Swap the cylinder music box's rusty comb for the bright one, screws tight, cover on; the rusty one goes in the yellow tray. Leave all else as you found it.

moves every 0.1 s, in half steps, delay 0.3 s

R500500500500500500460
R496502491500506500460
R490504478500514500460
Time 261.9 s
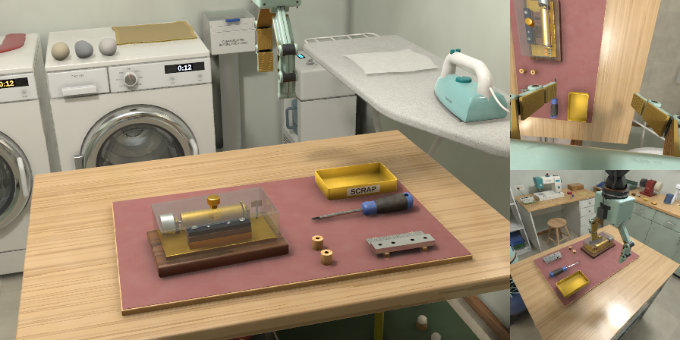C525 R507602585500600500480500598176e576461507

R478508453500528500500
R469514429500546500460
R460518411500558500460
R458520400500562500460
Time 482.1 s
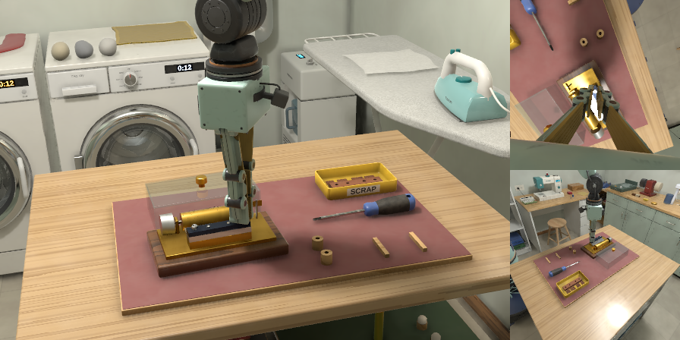C525 R489635515500600500466500406017e554460478

R500498500500442500500
R500500500500428500500
R500500500500422500500
R500500500500420500500
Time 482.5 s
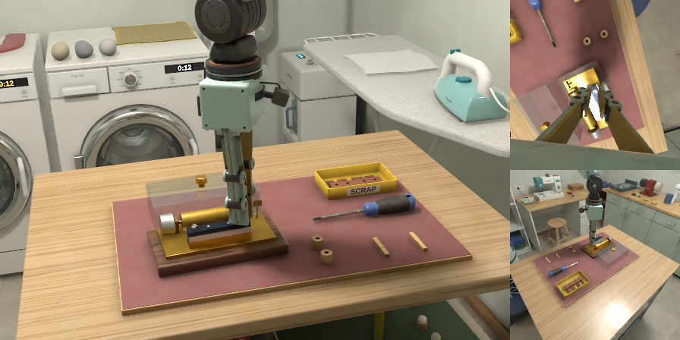C525 R489635515500600500483500401017e555459478

R500500500500420500500
R500500500500420500500
R500500500500420500500
R500500500500422500500
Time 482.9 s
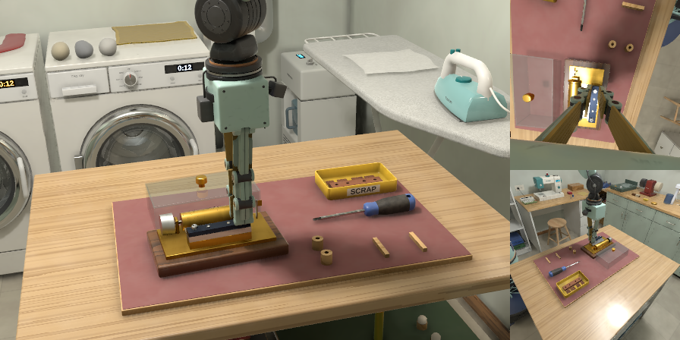C525 R489635515500600500541500409017e555459478

R500500500500420500500
R500500500500420500500
R500502500498420500500
R500500500500420500500
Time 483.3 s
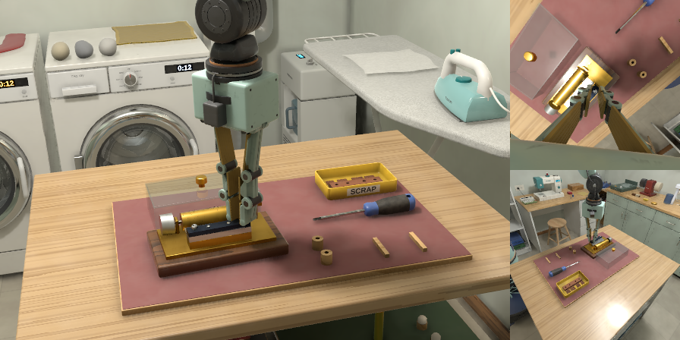C525 R489635515500600500585500448017e555459478

R500500500500422500500
R500498498500422500500
R500502502500420500500
R502500500500420500500
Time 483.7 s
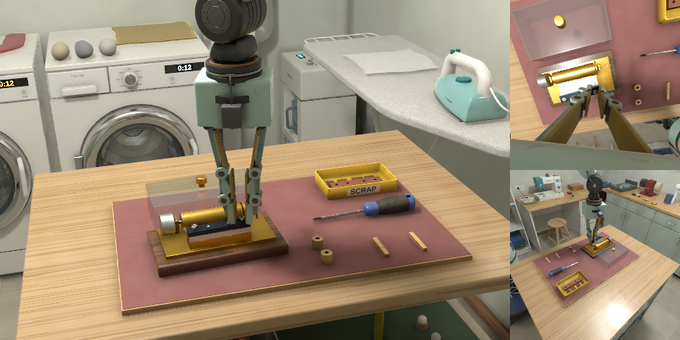C525 R489635515500600500600500506017e555459478

R500500500500420500500
R500500500500420500500
R500500500500420500500
R500500500500420500500
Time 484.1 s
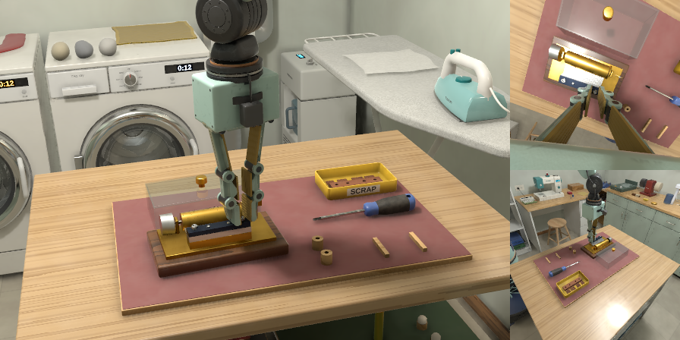C525 R489635515500600500574500567017e555459478

R500500500500420500500
R500500500500420500500
R500500500500420500500
R500500500500422500500
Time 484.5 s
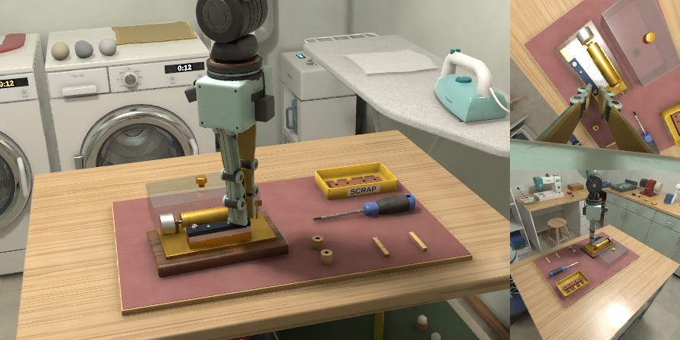C525 R489635515500600500530500595017e555459478

R500500500500422500500
R500500500500420500500
R500500500500420500500
R500500500500420500500
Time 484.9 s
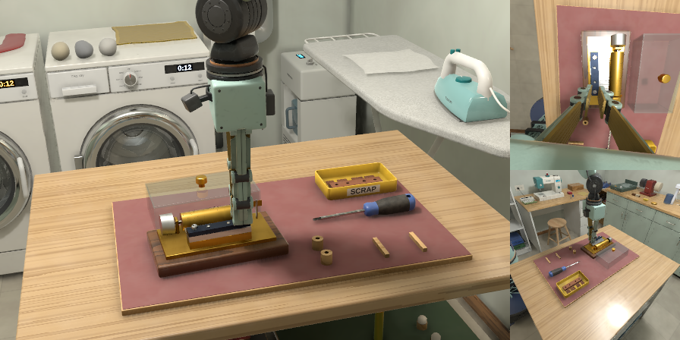C525 R489635515500600500471500596017e555459478

R500500500500420500500
R500500500500420500500
R500500500500420500500
R500502498500420500500
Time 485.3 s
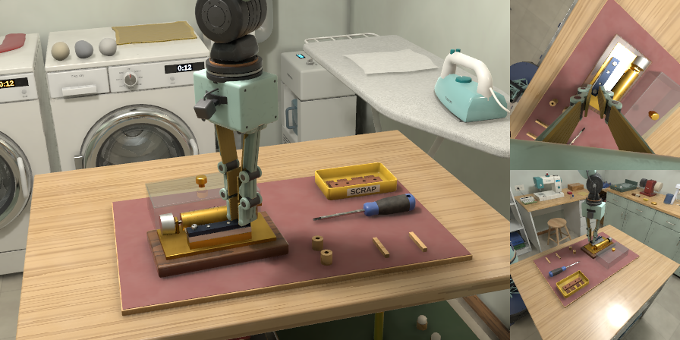C525 R489635515500600500417500556017e555459478

R500502500500422500500
R500500500500422500500
R500498500500420500500
R500498500500420500500
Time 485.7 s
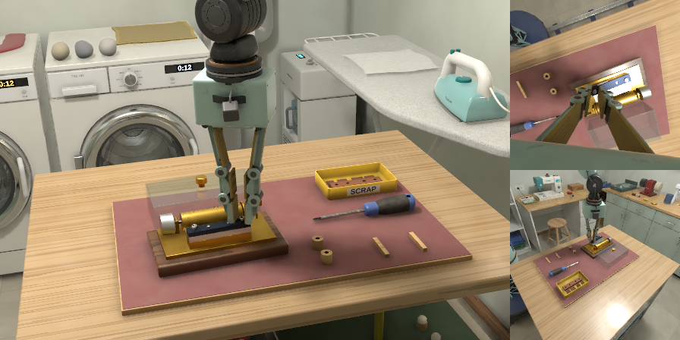C525 R489635515500600500400500507017e554460478

R500500500500422500500
R500500500500428500500
R500500500500438500483
R500500500500464500500
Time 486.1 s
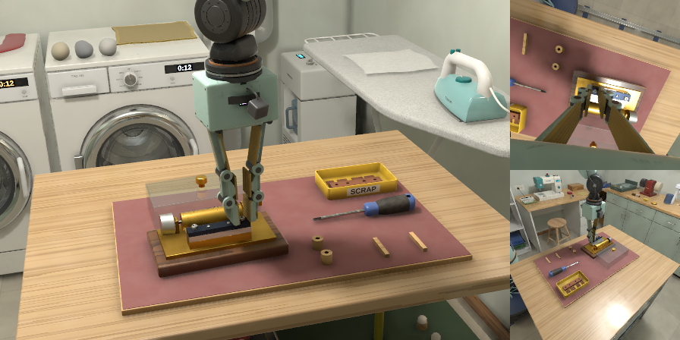C525 R489635515500600500414500449017e554459478

hold
hold
hold
hold
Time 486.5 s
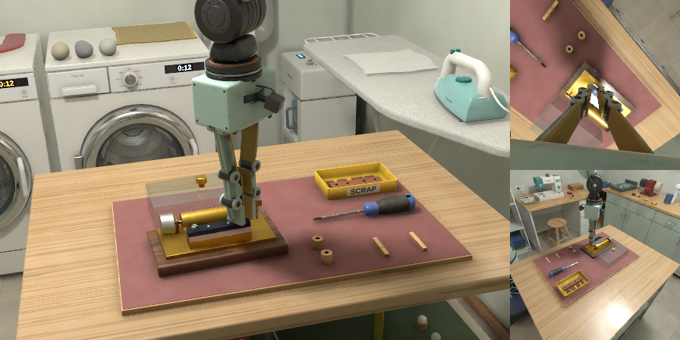C525 R489635515501600500438501422010e554459478

R500500500500506502500
R500500500500534502500
R500500500500564500500
R500500500498578498500
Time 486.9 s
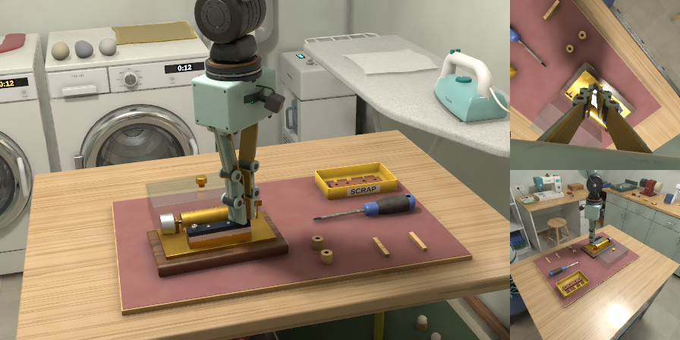C525 R489635515500600500436500423009e555459478

R500500500500580500500
R500500500500580502500
R500500500500582500500
R500500500498582498500
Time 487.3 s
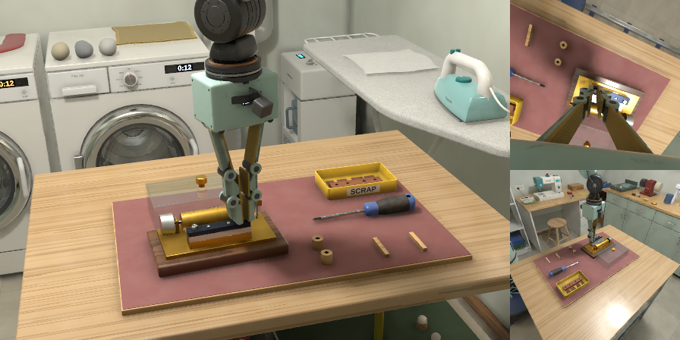C525 R489635515501600500406500466009e555459478

R500500500500580498500
R500500500502580502500
R500500500502580502500
R500502500498580500500
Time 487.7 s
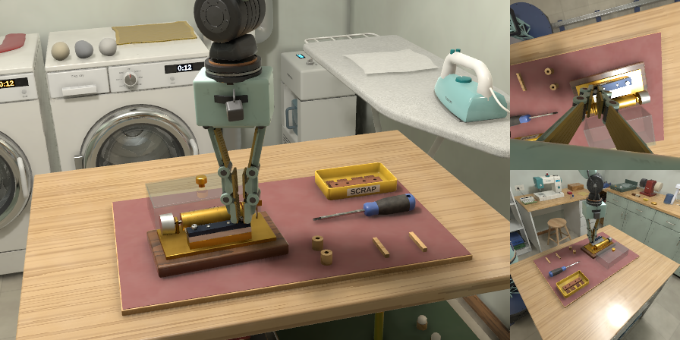C525 R489635515501600500404501526009e554460478

R498502500498580498500
R500502500500580500500
R500502500502580500500
R500500500500580500500
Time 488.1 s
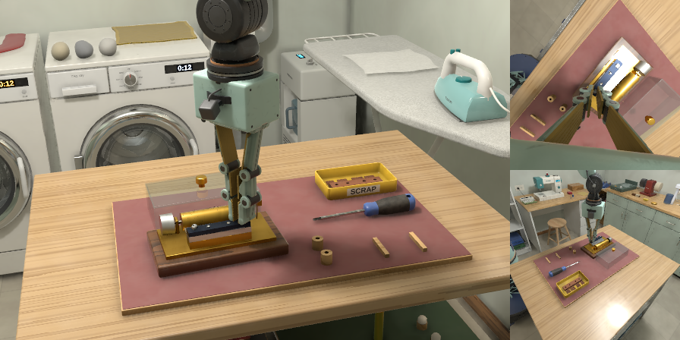C525 R489635515501600500436501577009e554459478

R498502500498582500500
R500502500500582500500
R500502500500580500500
R500502500500580500500
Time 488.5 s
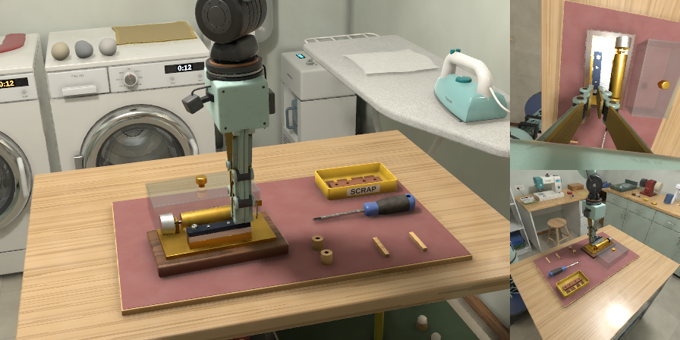C525 R490635515501600500492500600009e554459478

R500502502500580500500
R500502500500580500500
R500502500500580500500
R500502500500580500500
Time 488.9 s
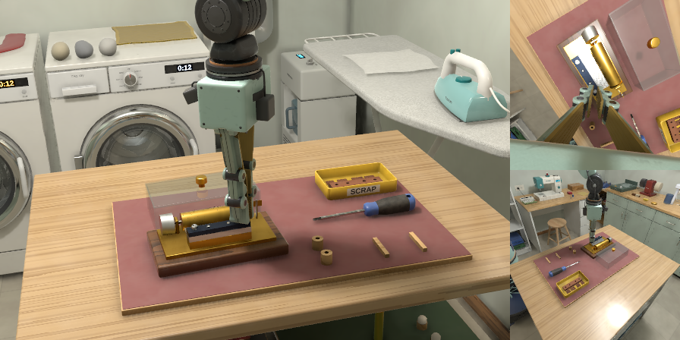C525 R489635515501600500550500587009e554459478

R500502502500580500500
R500502502500582500500
R500500502502582500500
R500500500502580500500
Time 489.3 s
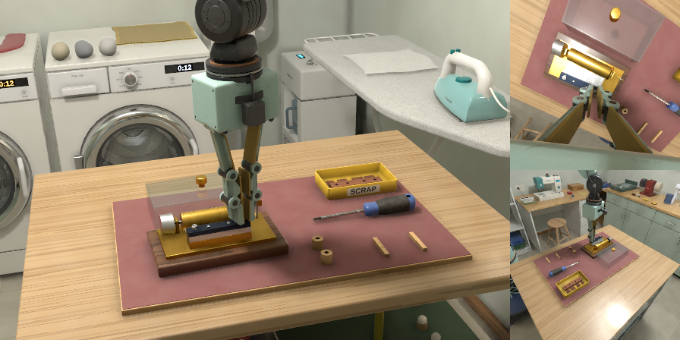C525 R489635515500600499590500543009e555459478

R500500500500580500500
R500500502498580500500
R500500502500580500500
R500500502502580500500
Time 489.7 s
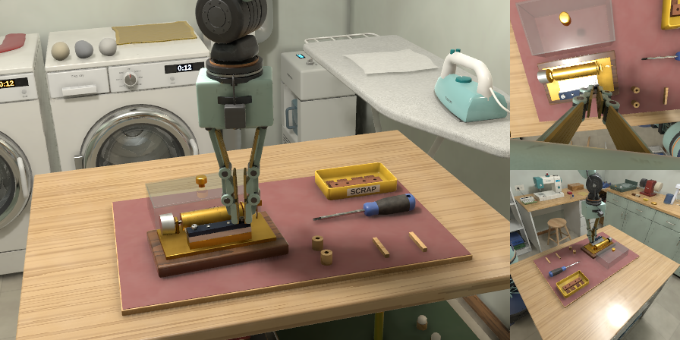C525 R489635515500600500599500483009e555459478

R500500500502580500500
R500500500500582500500
R500500500500582500500
R500500502500580500500
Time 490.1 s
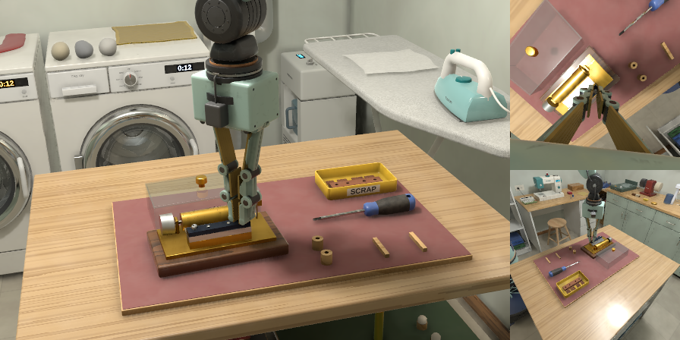C525 R489635515500600500571500430009e554459478

R500500500500580500500
R500500500500580500500
R500500500502580500500
R500500500500578500500
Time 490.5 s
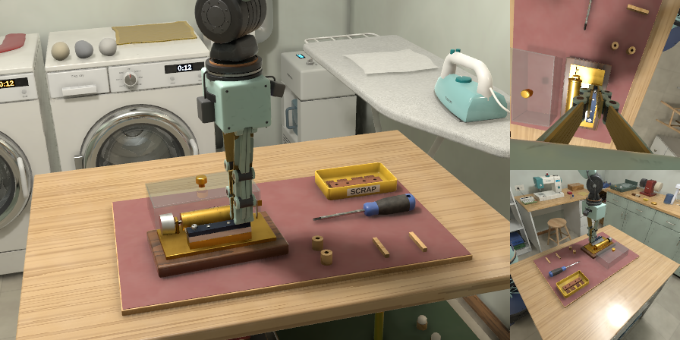C525 R489635515500600500518500402009e554460478

R500500500500550500500
R500500500500518500500
hold
hold
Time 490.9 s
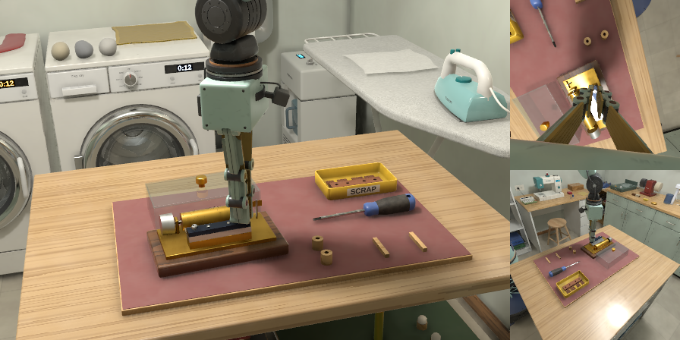C525 R489635515500600500467500406009e555459478

R500500500500500500511
hold
hold
hold
hold
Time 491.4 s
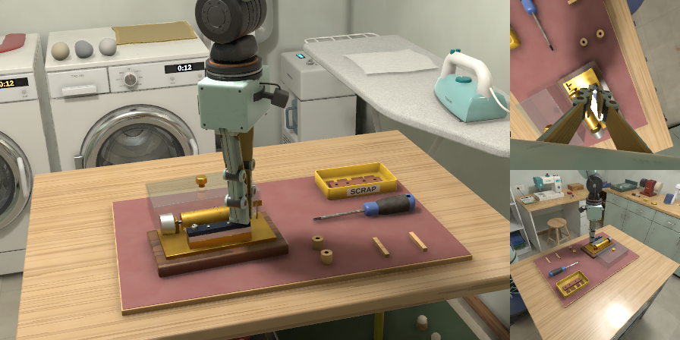C525 R489635515500600500466500406009e554459478

R500486500
R502468502498500500534
R517454507490496498500
R537454517481488494500
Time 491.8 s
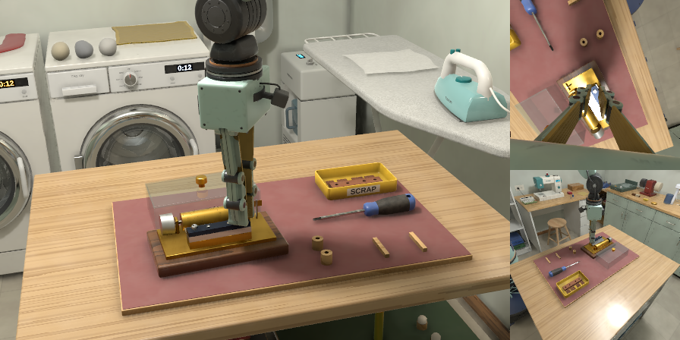C525 R489635515500600500466500406020e555459478

R558472527471482494500
R571498532460478499500
R579516535454478506500
R578516537455478514500
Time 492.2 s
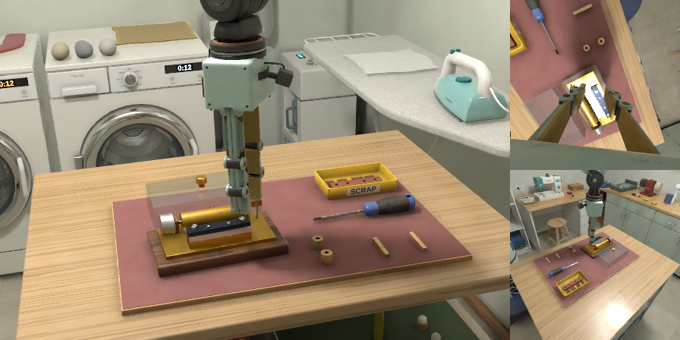C525 R497625518503599489473490404054e562456483

R577512535457482522500
R575514534462486529500
R575514532467488536500
R573512534472492542500
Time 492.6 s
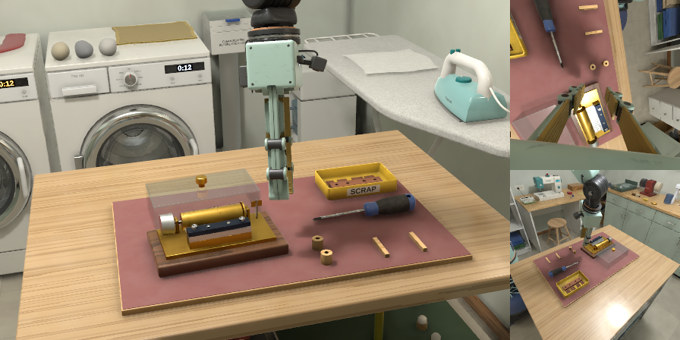C525 R511628524499593462489462408054e570463505

R571512534477496545500
R571512532485500550500
R571512532492502553500
R571512534500506553500
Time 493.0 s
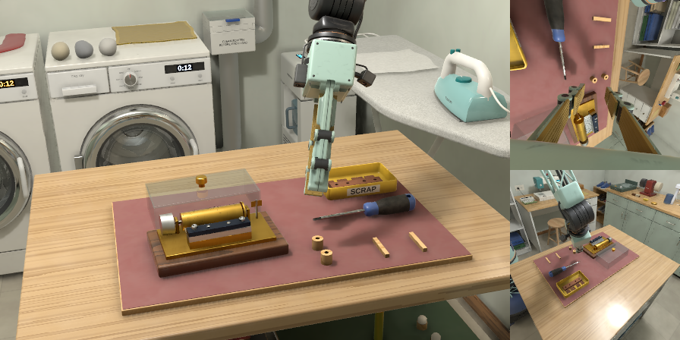C525 R527631531478578442510442419054e586469525

R567512533505508552500
R565512531511512549500
R563512532518516546500
R564508528524518543500
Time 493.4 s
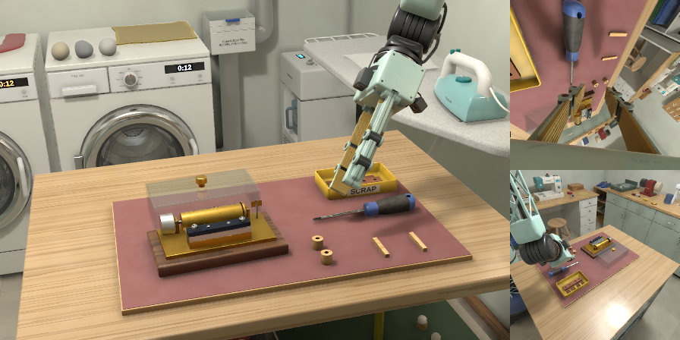C525 R542633538449562440530448420054e607476542

R562510530529520540500
R560514528532520535500
R558518529537522529500
R543524522528518522500
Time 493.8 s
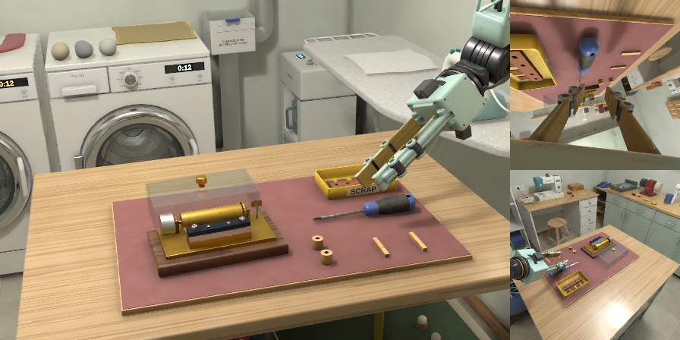C525 R556635545423547457533472410054e629482553

R522530510514510511500
R504528503
R498512498
hold
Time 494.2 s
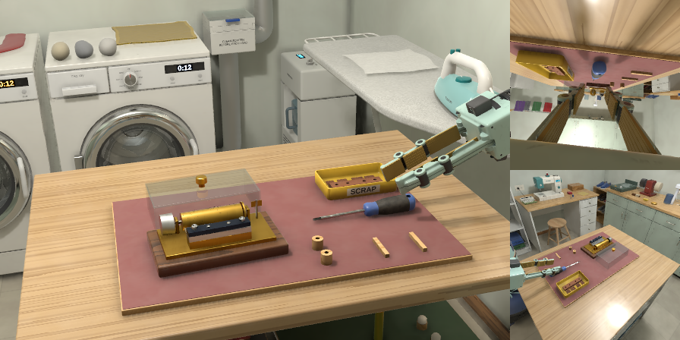C525 R567640550409537479522499402054e644492561

hold
R498502498
R494510497500500498500
R491520494500502498500
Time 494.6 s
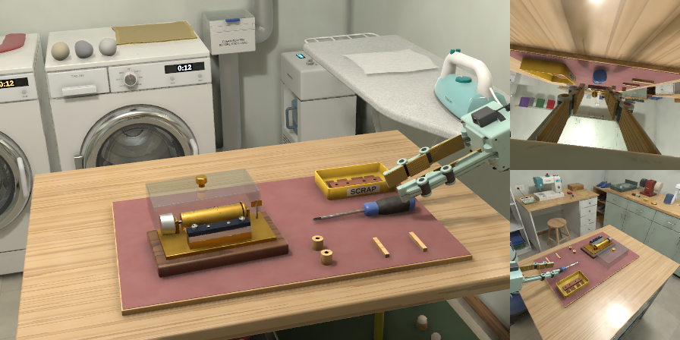C525 R567642550409537479522500402054e643493562

R485530491
R486532489500502500500
R487528493
R493522497
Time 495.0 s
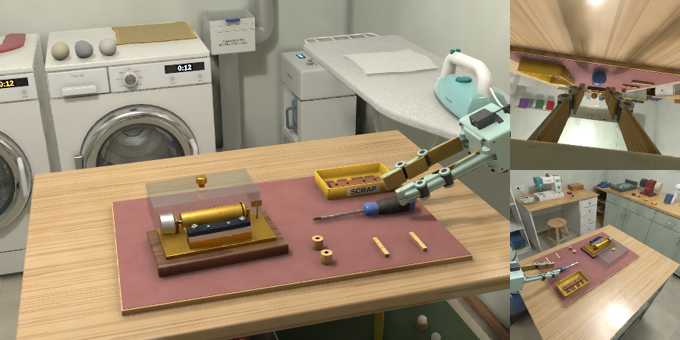C525 R565645549410538480521500402054e641496564

R496512499502502498500
hold
hold
R500500500500500500460
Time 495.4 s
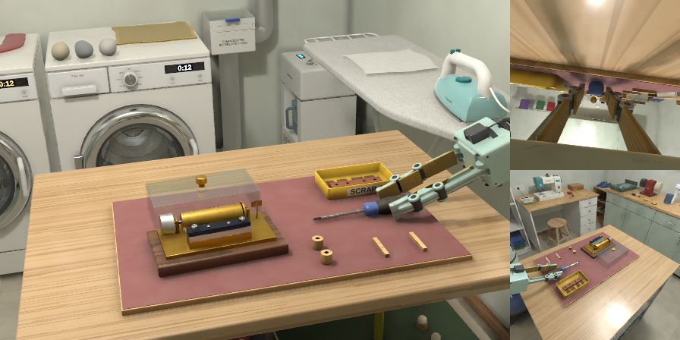C525 R563651548409538481520500402054e639501567

R500500500500500500460
R500500500500500500460
R500500500500500500460
R500500500500500500460
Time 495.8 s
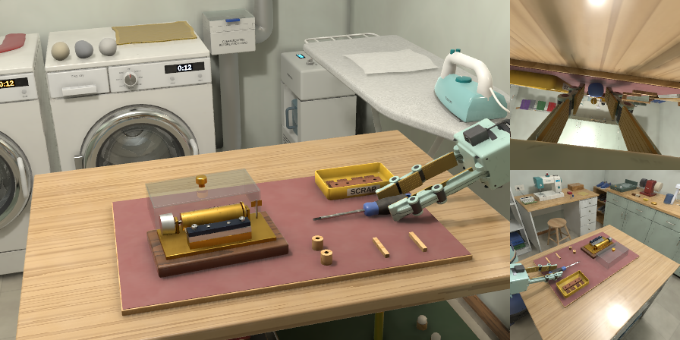C525 R563651548409538482520500402052e639501567

hold
hold
hold
R500484500
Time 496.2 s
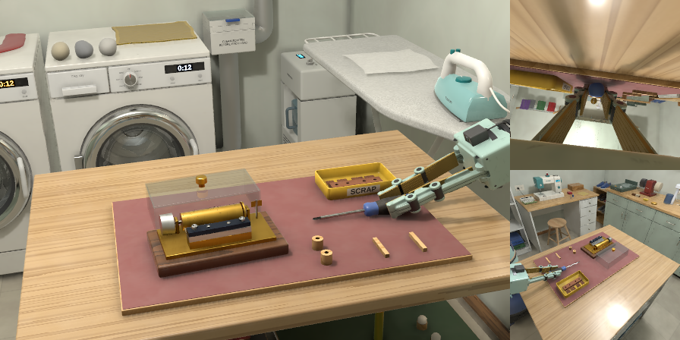C525 R563651548409538482520500402032e639501567

R498466502500498500500
R495444505506492501500
R485432514516484503500
R463440526533466508500
R440460538550448514500
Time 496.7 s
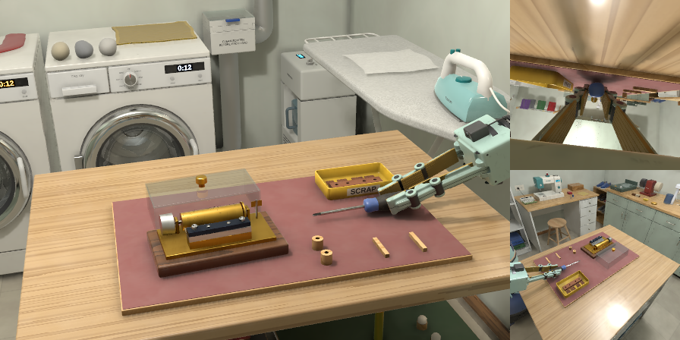C525 R562646548410538481521501402032e639494562

R425470543558440517500
R418466537559440521500
R411460530559442523500
R406458521556442525500
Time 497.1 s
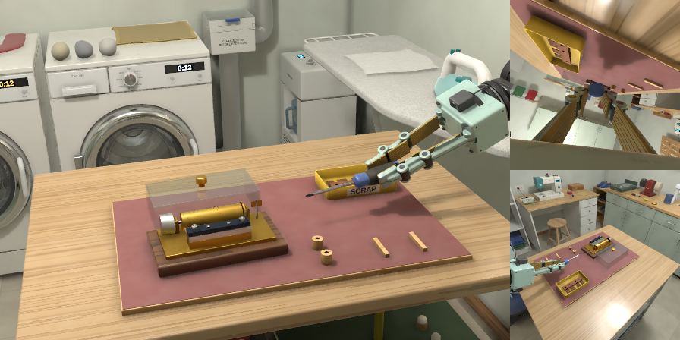C525 R553635554416541465549529418032e626485555

R404452512556442527500
R402450504554442528500
R401448494551440530500
R401448485549438532500
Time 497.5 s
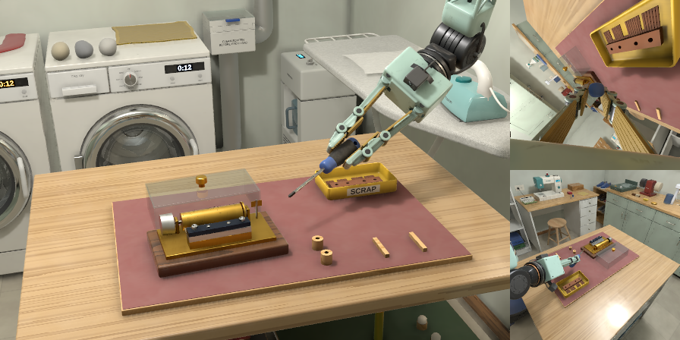C525 R534626560431549447570564468032e608482548

R401446475547436531500
R405444466547436531500
R408444456545436533500
R412444447543434532500
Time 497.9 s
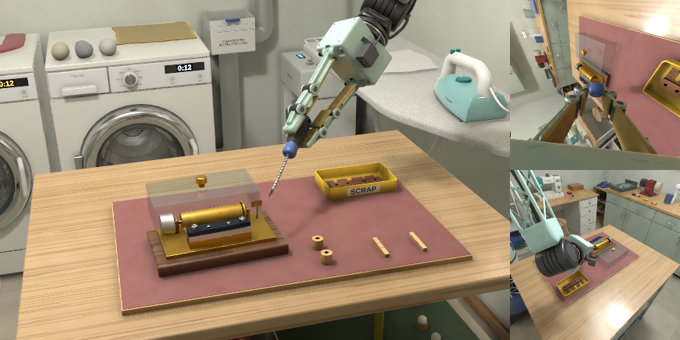C525 R513615559449559438556578528032e590478537

R418448440541432532500
R425450435541430532500
R432452430541430532500
R439454425539430532500
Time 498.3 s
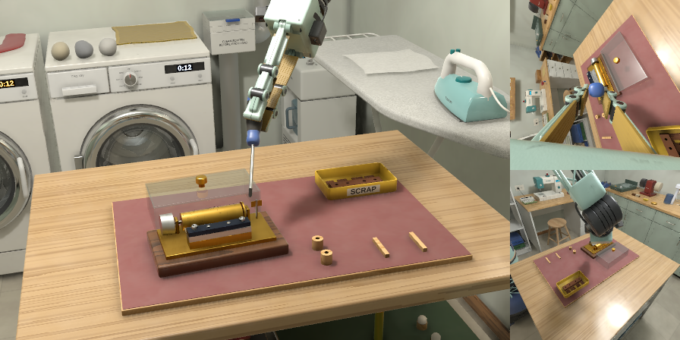C525 R494603549467571438512568572032e576472522

R448458421537430529500
R454464420536430527500
R460470419536430527500
R470476423534430525500
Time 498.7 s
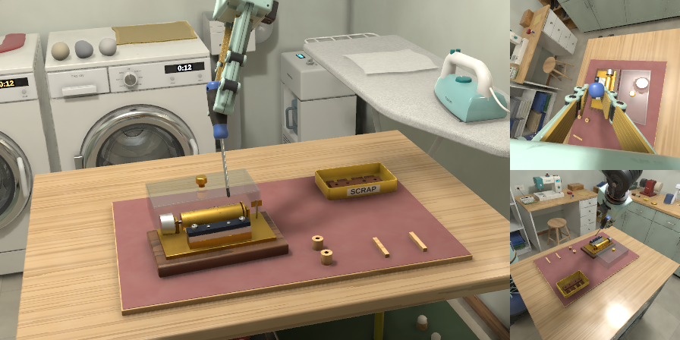C525 R479593534480583448456540580032e568463503

R480490435528440522500
R485508450521454516500
R493528472512472510500
R496538489505488505500
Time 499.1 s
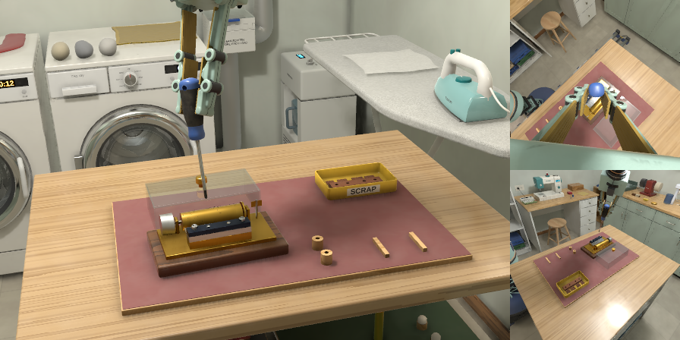C525 R471587517488592463415510552032e566454485

R498540498500496502500
R500530500
R502516500
R502506500
